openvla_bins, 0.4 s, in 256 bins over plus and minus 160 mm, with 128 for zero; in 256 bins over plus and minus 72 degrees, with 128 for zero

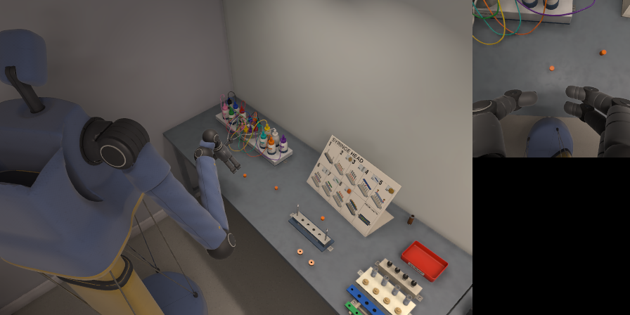R -28 41 1753, 35 52 77, 59 51 -62, 45, tips 0 -34 159, 15 33 160, -15 33 160. Base. Camera 1402, -10 -71 -70

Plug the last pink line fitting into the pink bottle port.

103 125 103 135 134 121 75 128 128 128 128 128 128 128 128 128 128 128 128
